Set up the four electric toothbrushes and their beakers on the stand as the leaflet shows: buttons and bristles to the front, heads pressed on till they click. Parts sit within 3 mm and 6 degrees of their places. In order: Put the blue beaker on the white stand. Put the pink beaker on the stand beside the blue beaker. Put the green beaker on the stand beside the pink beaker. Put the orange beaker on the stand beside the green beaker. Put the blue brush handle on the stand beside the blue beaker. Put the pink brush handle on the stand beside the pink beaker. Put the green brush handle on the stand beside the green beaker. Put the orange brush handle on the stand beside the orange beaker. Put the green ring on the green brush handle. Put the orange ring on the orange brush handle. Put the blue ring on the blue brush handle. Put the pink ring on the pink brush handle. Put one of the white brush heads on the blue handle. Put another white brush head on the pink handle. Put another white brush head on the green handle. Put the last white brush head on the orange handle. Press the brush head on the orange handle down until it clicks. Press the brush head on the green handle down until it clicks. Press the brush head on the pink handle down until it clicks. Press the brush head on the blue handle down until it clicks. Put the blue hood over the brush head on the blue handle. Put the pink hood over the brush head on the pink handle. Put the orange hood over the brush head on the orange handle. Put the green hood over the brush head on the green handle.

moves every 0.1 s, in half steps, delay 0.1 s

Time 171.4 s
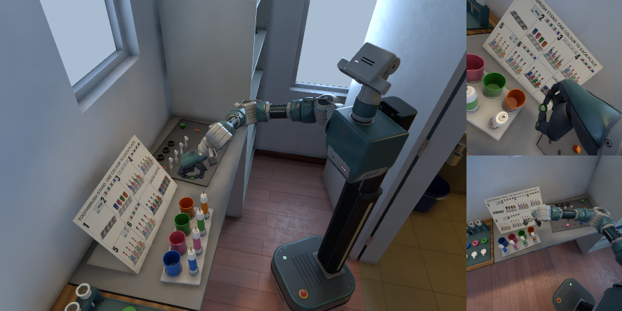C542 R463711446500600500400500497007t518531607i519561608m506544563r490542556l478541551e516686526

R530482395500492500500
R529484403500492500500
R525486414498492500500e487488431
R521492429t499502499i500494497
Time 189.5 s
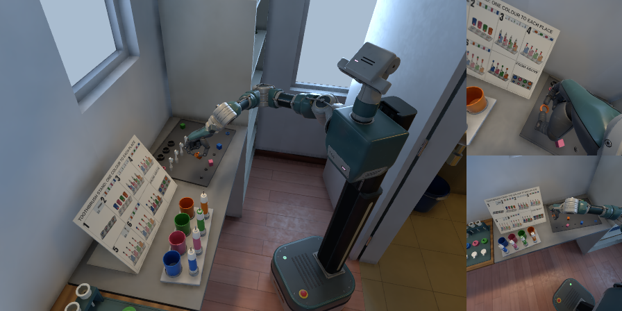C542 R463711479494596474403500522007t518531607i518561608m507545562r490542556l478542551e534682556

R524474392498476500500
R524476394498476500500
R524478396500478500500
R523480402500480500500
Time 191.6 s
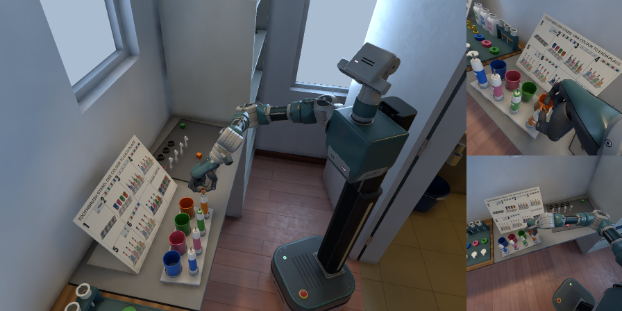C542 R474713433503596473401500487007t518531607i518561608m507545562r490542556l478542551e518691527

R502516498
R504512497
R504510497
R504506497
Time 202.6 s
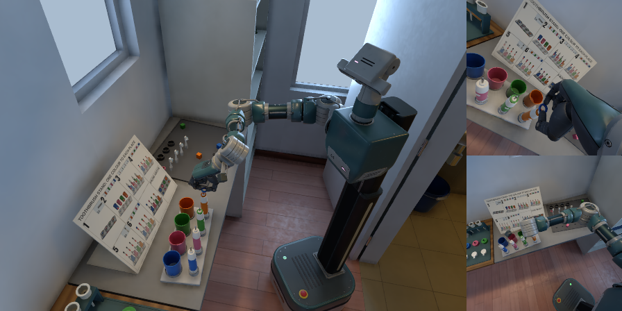C542 R475705427500600500401500516007t518531607i518561608m507545563r490543556l478542551e509674507

R487476387498482500500
R487476387498482500500
R487478389498482502500e509476402
R485482391498484502500e515474401
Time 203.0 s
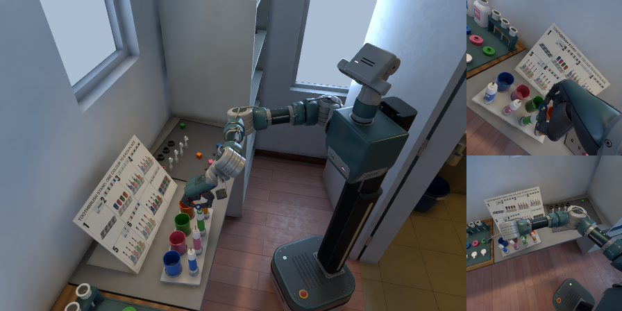C542 R472701404501600500400501503007t518531607i518561608m507545563r490543556l478542551e508670487

R486490393498486502500e522476406
R489504403498488500500
R491516418498488502500
R494530442498490502500e521502445
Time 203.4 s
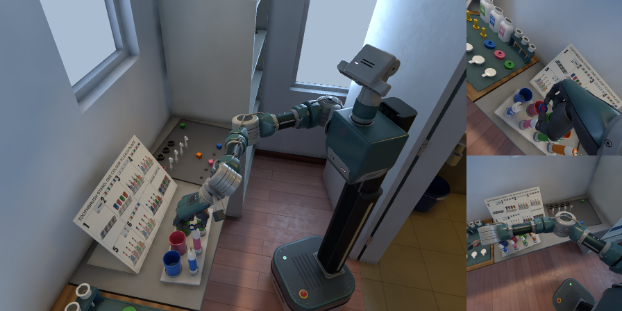C542 R469700383501600500400501493007t518531607i518561608m507545562r490543556l478542551e513665468

R497538462498494502500e514496470
R498534482498496500500e506496485
R499526494e503504494
R500512500t498503498i501494497r500501500e500496500
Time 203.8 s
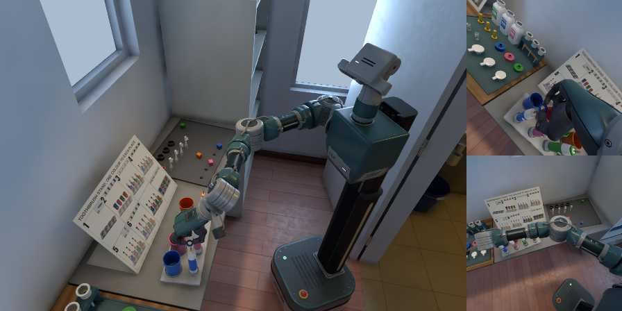C542 R468707376500600500401500488007t518531607i518561608m507545562r490543556l478542551e516665460

R504508499e500492502
hold
R502498500
hold
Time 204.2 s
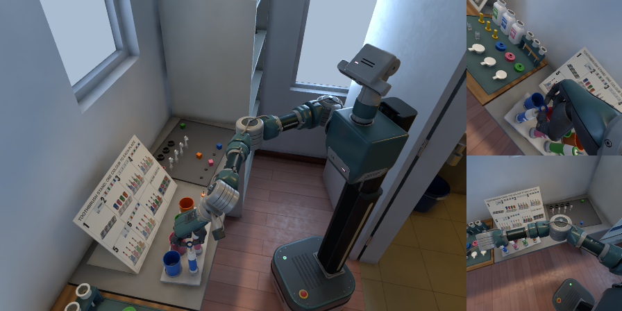C542 R468708375500600499401500488007t517531607i518561608m507545562r490543556l478542551e516664461

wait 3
R504500501
hold
hold
R502498502
hold
hold
R504508499502498502500
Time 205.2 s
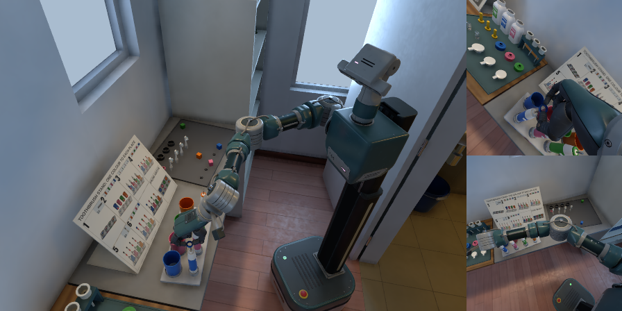C542 R468708376500600499401500488007t517531607i518561608m507545562r490543556l478542551e516664461

R506518499
R506526499
R504526501
R502526502
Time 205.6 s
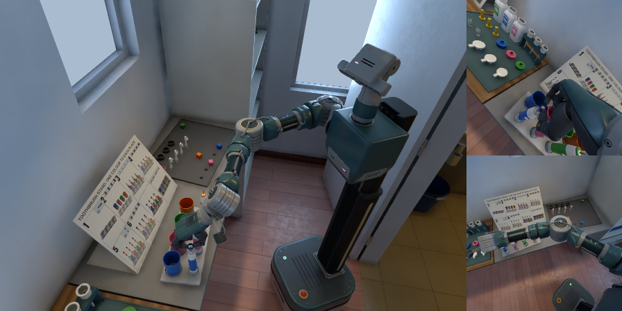C542 R468712376499600500401500487007t517531607i518561608m507545562r490543556l478542551e516665461

R502522500
R502518500
R502512500
R502508502t501503498
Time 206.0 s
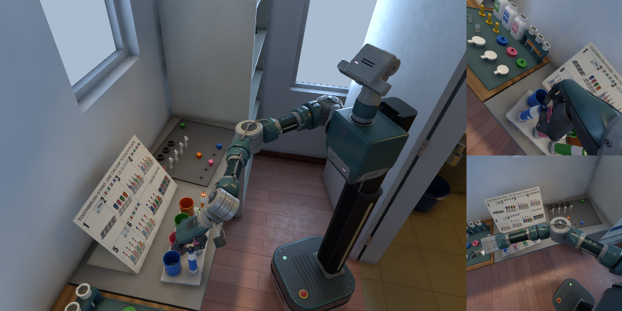C542 R468716376500600500401500487007t517531607i518561608m507545562r490543556l478542551e516668461

R502506500
hold
hold
hold
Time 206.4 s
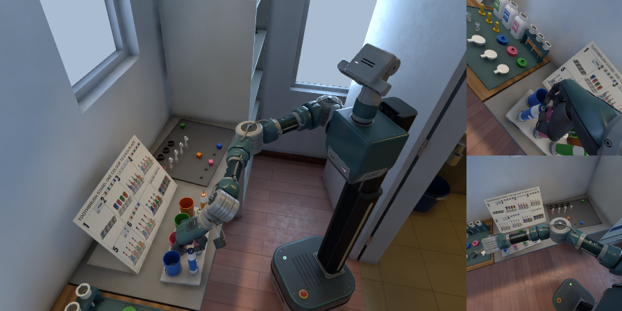C542 R468717376499600500401500487007t518531607i518561608m507545562r490543556l478542551e516669461

Rt500501499i500497498
Rt499500500i500499500
Rt500499500i500501500
Rt500498500i500502500
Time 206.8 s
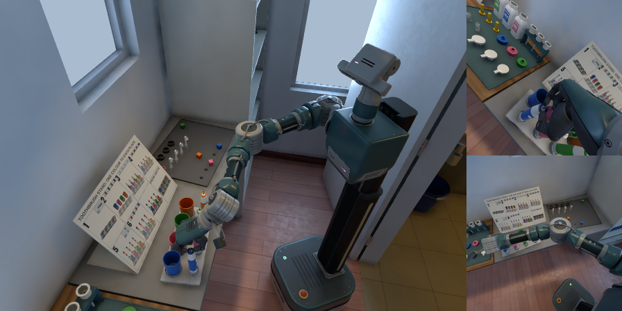C542 R468718376500600500401500487007t517531607i518561608m507545562r490543556l478542551e516669461

Rt500497500i500503500
Rt500496500i500504500m500500501
Rt500498500i500504500m500499505r500499502l500499501
Ri499503500m500499506r500498506l501498505
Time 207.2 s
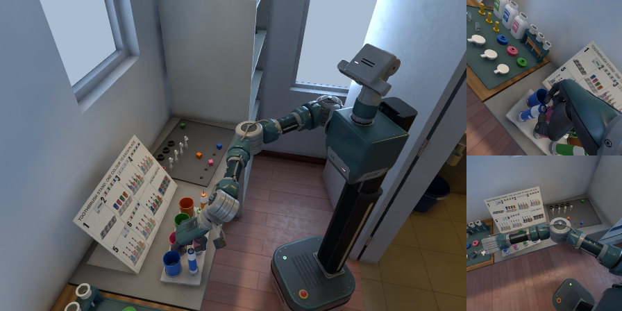C542 R468718376500600500401500487013t517527607i518565608m507545563r490543556l478542551e516669461

Rm500500506r500498504l501497505
Rm500500506r500499506l501498505
R502488502t499497500i499503500m500499505r500499505l500499504
R503472504l500500503
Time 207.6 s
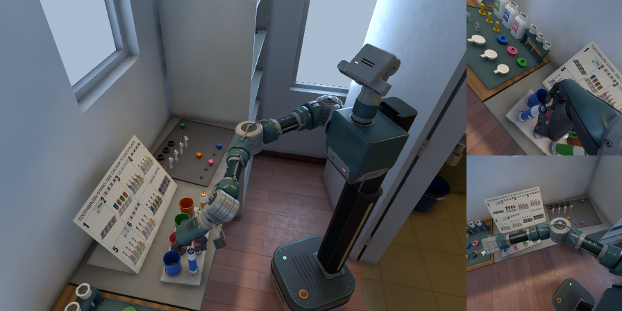C542 R468718376500600500401500487014t517527607i517567608m507544572r490541563l479539557e516669461

R496460519500498500500r500500502
R487464542m500500501r500500501
R477474568500496500500i500500499
R469480589500494500500e471488587
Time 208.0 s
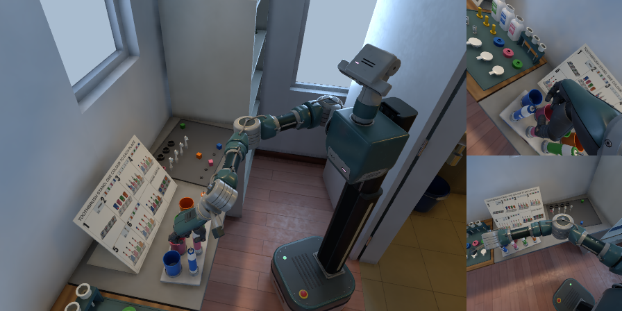C542 R466711381499600500401499486018t517524607i517570608m507543574r490540566l478539559e514666465

R465482601500494500500
R464482608500494500500
R464484608500494500500l501500501
R462482608500492500500
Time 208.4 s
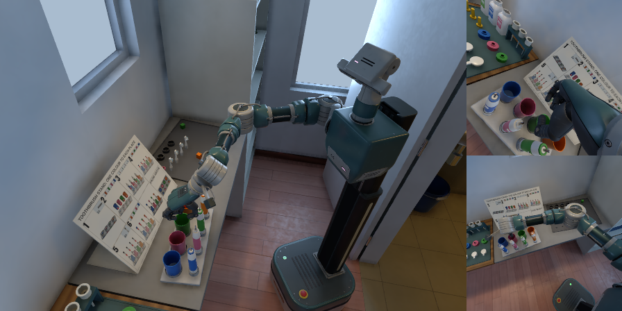C542 R458707402499600500402499482018t517524607i517570607m507543574r490540566l478539559e508665485

R464482608500492500500e499494595
R464484608500492500500e504492592
R462482606500492500500
R462484606500492498500
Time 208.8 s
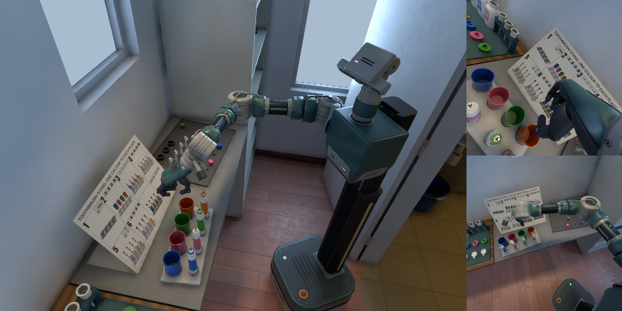C542 R450704424499600500403499477018t517524607i517570607m507543574r490540566l479539560e508664505

R462484606500492498500
R464484608500492500500
R464484608500492500500e521496568
R462484608500492500500e520492560
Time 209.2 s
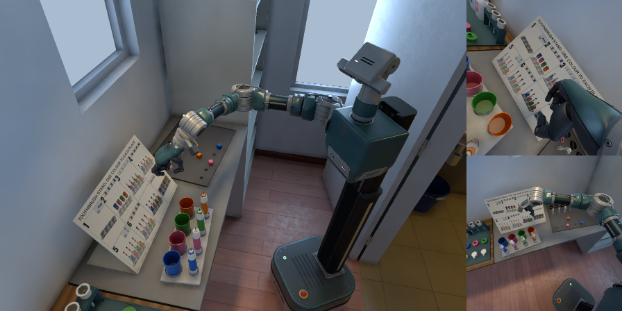C542 R441701446500600500404500471018t517524607i517570607m507543574r490540566l479539560e511664521

R462486606502492500500
R462490606502492500500
R462492606500492500500
R462496608500492500500
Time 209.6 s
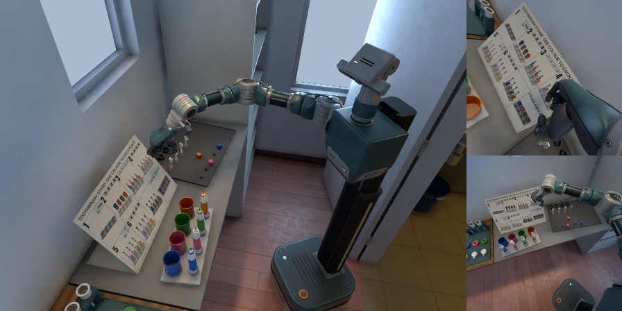C542 R432699469500600500406500465018t517524607i517570607m507543574r490540566l479539560e515664533

R462502608500492502500e516500530
R462510608500492502500
R467522599500492502500
R473536582500492500500
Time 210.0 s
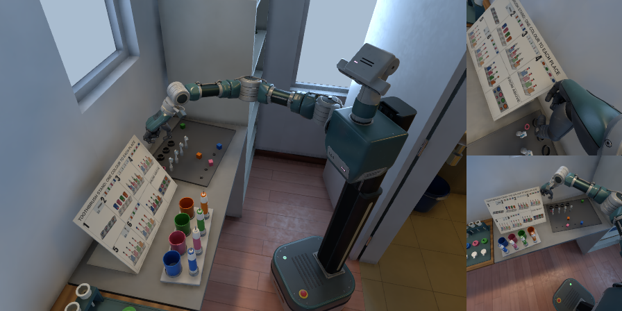C542 R424700491500600500408500460018t517524607i517570607m507543574r490540566l479539560e519664539

R480552559500494500500
R488570534500496500500
R496588513500494502500
R500602502500494502500
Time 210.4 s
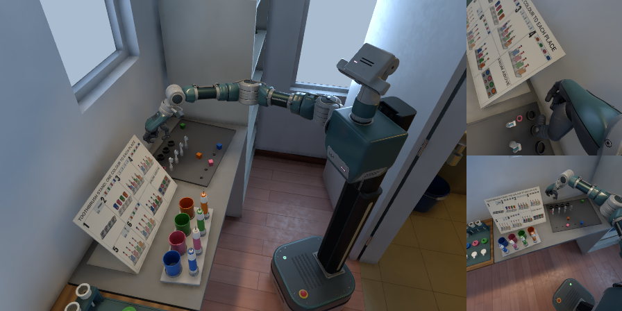C542 R420713502500600500410500456018t517524607i517570607m507543574r490540566l479539560e519669540

R504606499500494500500e498540486
R504600499500496500500
R502584500500496502500
R504570497
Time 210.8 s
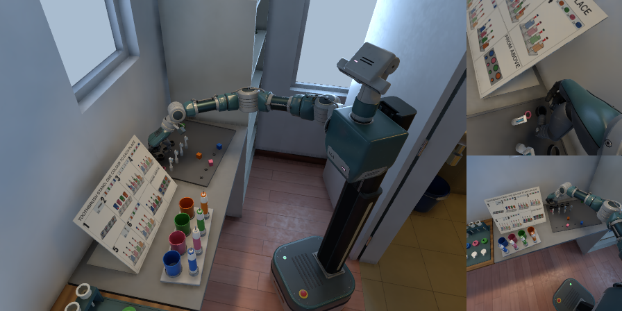C542 R419734503500600500412500452018t517524607i517570607m507543574r490540566l479539560e519677538

R504550497500498500500
R504534499500498500500
R504522499
R504512497
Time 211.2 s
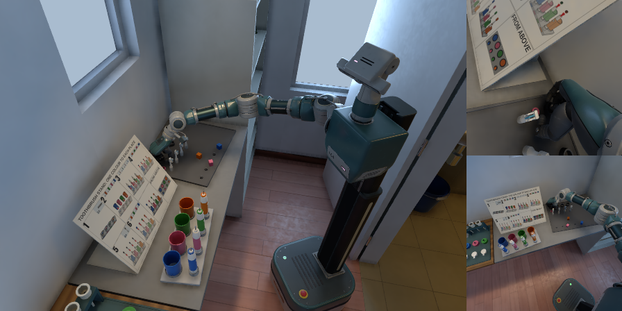C542 R419744503500600500413500451018t517524607i517570607m507543574r490540566l479539560e519682535

R504504497
hold
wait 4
R506496497
hold
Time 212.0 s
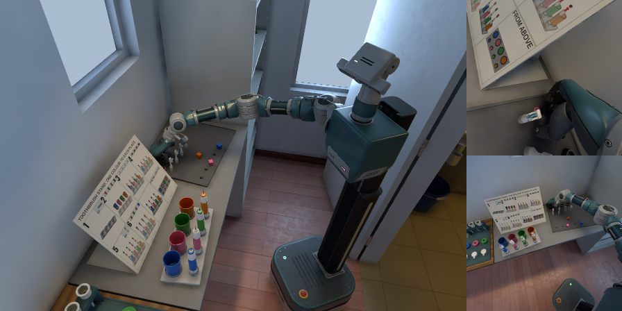C542 R419745502500600500413500451018t517524607i517570607m507543574r490540566l479539560e519683535

hold
hold
R504506497
R504514497502500500500
R506522499
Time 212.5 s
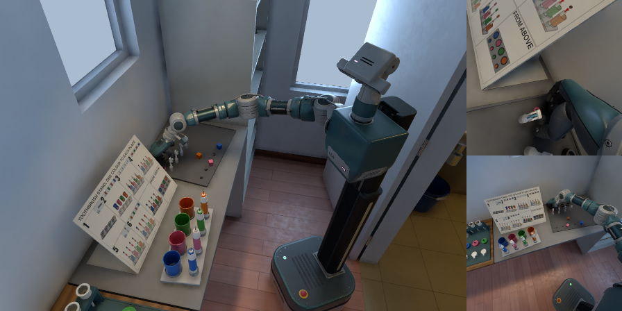C542 R420746502500600500413500451018t517524607i517570607m507543574r490540566l479539560e519683535

R504524499t500503499i500498500
R504524499t501505499i501495500
R504520497
R504512497t501503500i501495500
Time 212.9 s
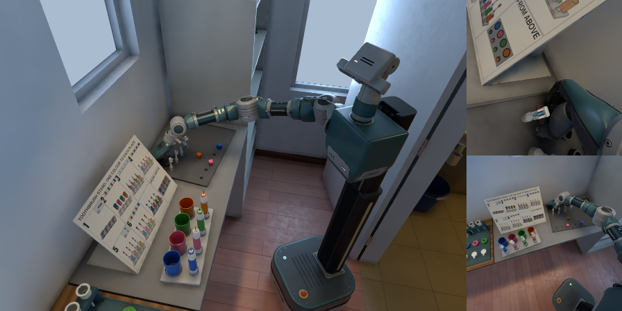C542 R420751502500600501413501451014t517526606i517568607m507543574r490540566l479539560e519686533

Ri500496500
Rt500502500i500496500
Rt500502500i500496500
Rt499500500i500499500
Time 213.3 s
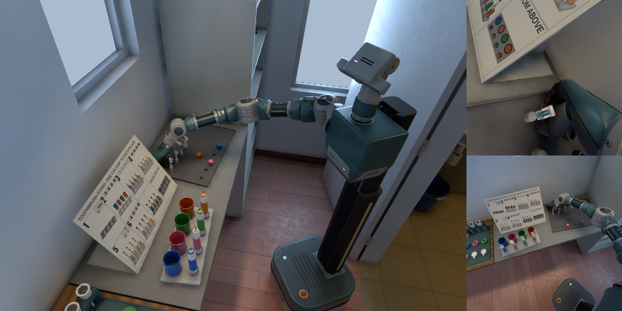C542 R420753502500600501413501451009t518529606i518562608m507543574r490540566l479539560e519687532

Rt500501499i500498499m500500499r500500499l500500499
Rt501504498i501496498m500500497r500500497l500500497
hold
Rt500504499i501495498m500500497r500500497l501500497
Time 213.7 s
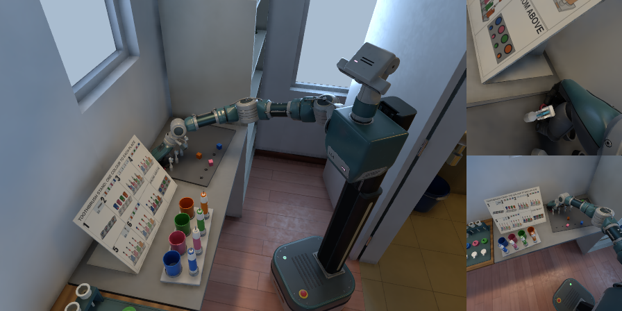C542 R420753502500600501413501451007t518530606i518562608m507543573r490540565l479539559e519687532

Rm500500497r500500497l501501497
Rt499502499i500496498m500500497
Rt499501499m500500497r500501497l500501498
Rm500501498
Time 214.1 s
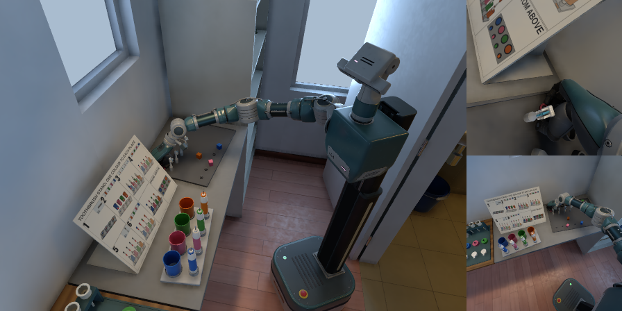C542 R420753502500600501413501451007t518531606i518562608m507543569r490540561l479540555e519686532

Ri501497499r500501499
Rr500501501l500500501
hold
hold
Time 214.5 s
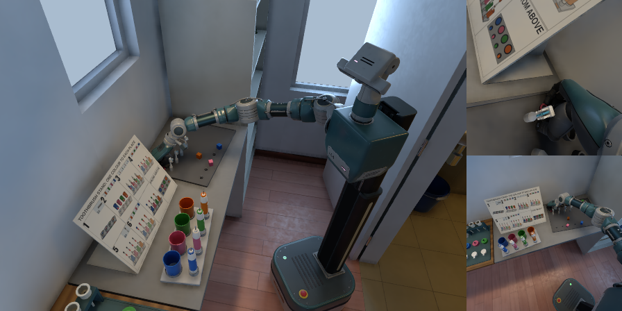C542 R420753502500600501413501451007t518531606i518562608m507544567r490541560l479540554e519686532

hold
Rt500501500m500500501
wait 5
Ri500496498
hold
hold
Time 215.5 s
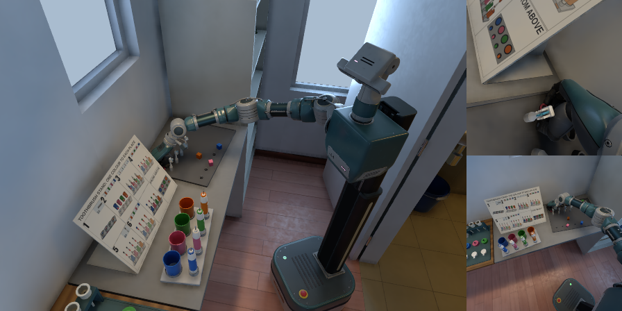C542 R420753502500600501413501451007t518531606i518562608m507544568r490542560l479540555e519686532

R506478499t500502499i501495498m500500499r500500499l500500499
R506456499m500500498r500500498
R504426499500504502500l500501498
R504408497t500501499i500497498l500500499e503458522
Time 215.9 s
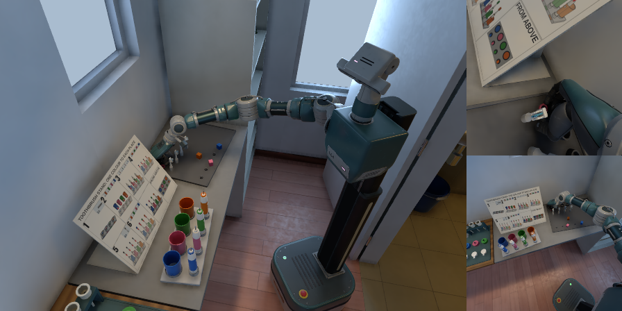C542 R420747502500600501413501451007t518531607i518561608m507544566r490542559l478540554e519685534

R504390497500506500500m500500501r500500501l501500500e501450520
R504384497498508500500l501499501e498450516
R506382497498508500500
R507386495500508500500
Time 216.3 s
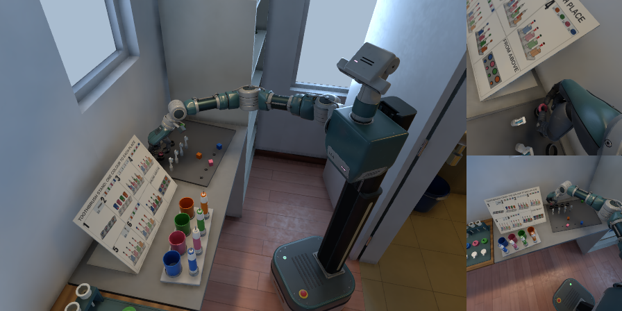C542 R420725502499600500410500455007t518531607i518561607m507544567r490542560l479540554e520675539

R513402478500506498500
R519420461500506498500
R532440435500506500500
R543454414500508500500e496478497
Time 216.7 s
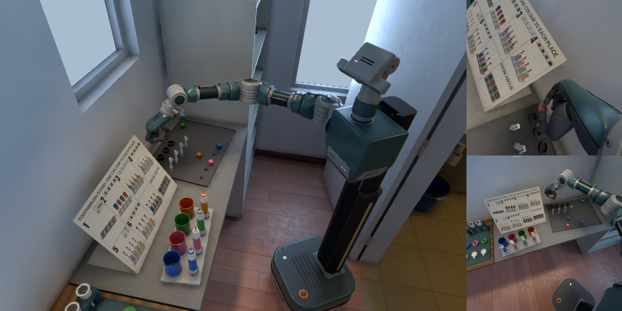C542 R422707497500600500408500460007t518531607i518561607m507544567r490542560l479540554e520668541

R549468401500510500500m500500501l500500501
R550478394500510500500t500502499
R552488390500508500500i501496498m500500499l500501500
R552496390502508500500t500503498r499500499l500501499
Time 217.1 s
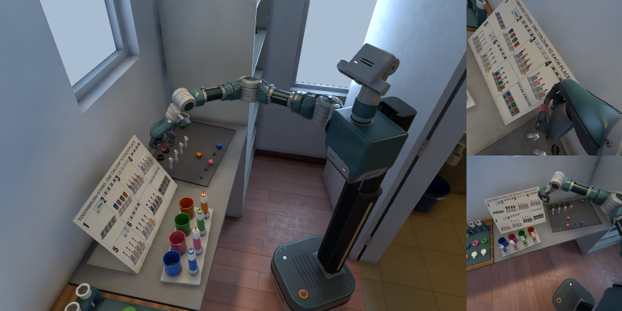C542 R432701477499600500406499466007t518531607i518561607m507544568r490542560l479540555e519664540

R552500392500510498500i501495498m500500497r499501498l500501498
R552502392500510498500r500501497e478494453
R552504392500508500500t499504498m500501498l500501498
R552504392500508500500m500501498r500501498
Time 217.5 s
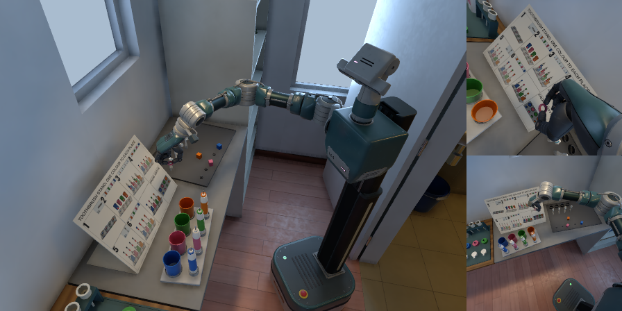C542 R442701455500600500404500472007t519531607i518561608m507544565r490542558l478541553e515664531

R554508392500510500500
R552506392500510500500
R552506392500508500500t500503498i501496498e479498418
R552506392500508500500m500499501e485496417
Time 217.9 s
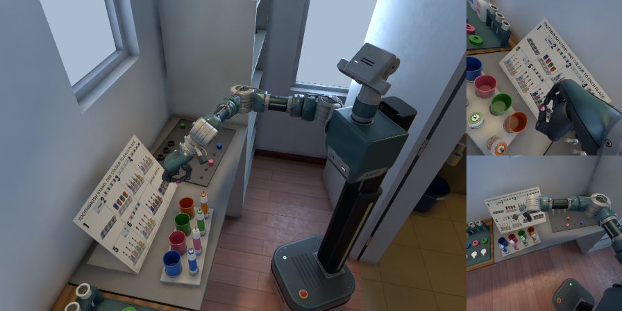C542 R452702433500600500402500478007t518531607i518561608m507545563r490543556l478542551e510664518

R552506392500508500500t499501499i500497499m500499502r500499502l501499501e488500413
R550506394500508500500m500499503l501499502e491498404
R547508401500506500500m500500503r500499503l501499502
R543506412500506502500l500499502
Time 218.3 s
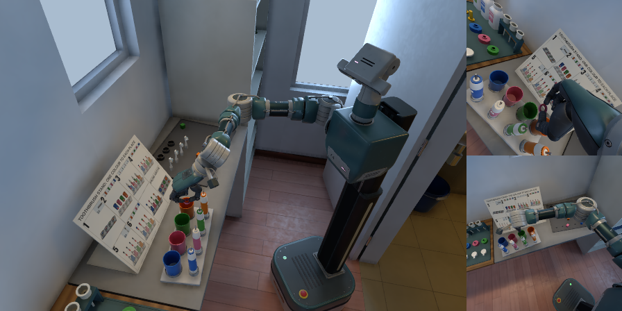C542 R462704411500600500401500484007t518531607i518561608m507544566r490542558l479541553e508664500

R537508427
R529510442500504500500
R521512459
R515514474
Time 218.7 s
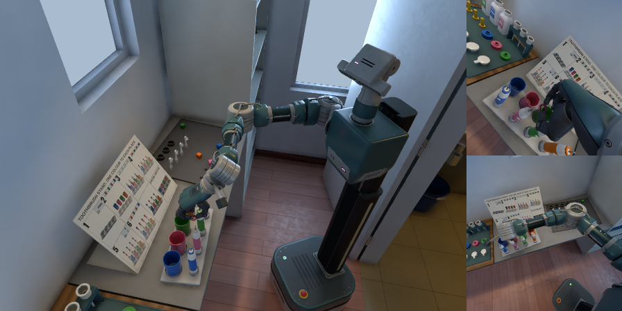C542 R469706397500600500401500487007t518531607i518561608m507544567r490542560l478540554e508664485

R508512487
R505506495
R504502497
hold
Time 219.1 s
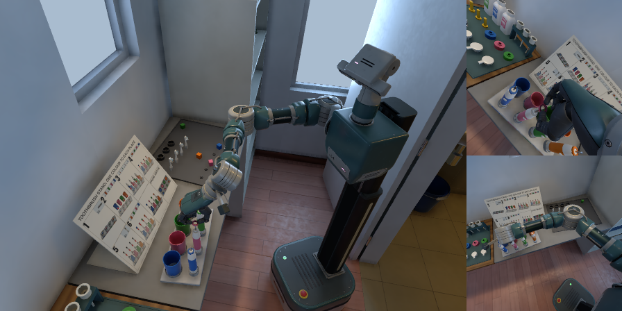C542 R470708395500600500401500487007t518531607i518561608m507544567r490542560l478540554e509666482

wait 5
R502500500
hold
hold
hold
R502506500500502502500
R502516500
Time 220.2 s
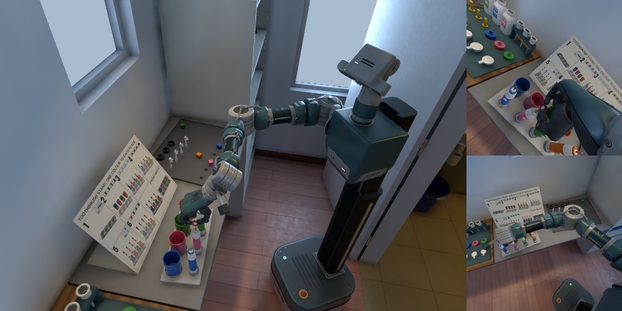C542 R470708395500600499401500487007t518531607i518561608m507544567r490542560l478540554e509666482

R504524499
R504526497e502510498
R502526500e501510496
R502524500e501510496
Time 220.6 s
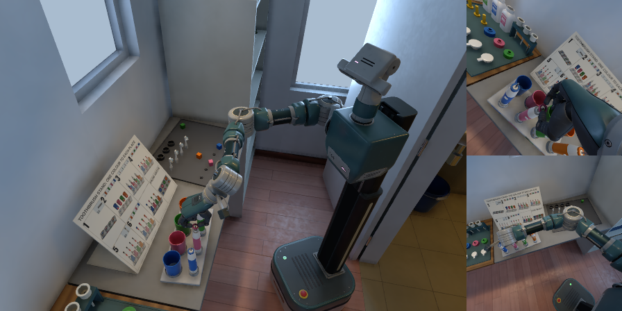C542 R470713395499600500401499488007t518531607i518561608m507544567r490542560l478540554e509668482

R504520499e500508500
R502512500e500506498
R502506500
R502504498
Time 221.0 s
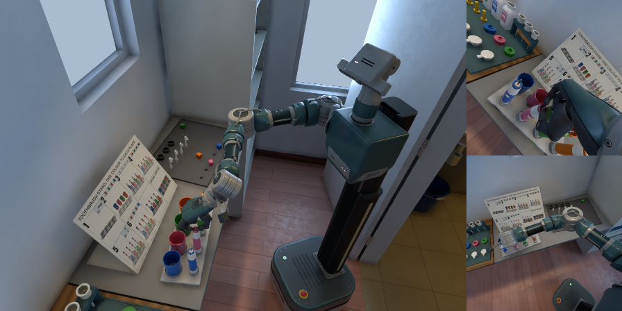C542 R470717395499600499401499488007t518531607i518561608m507544567r490542560l478540554e509669482

hold
hold
R504500499
hold
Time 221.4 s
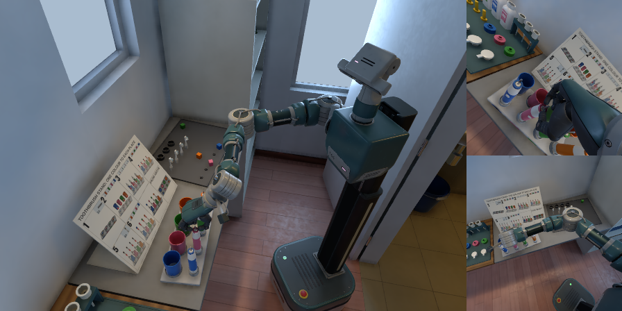C542 R470717395499600499401499488007t518531607i518561608m507544567r490542560l478540554e509670482

Rt500501499i500498499m500500501
Ri500499500
Rt500499500i500501500m500500499
Rt500498500m500500499
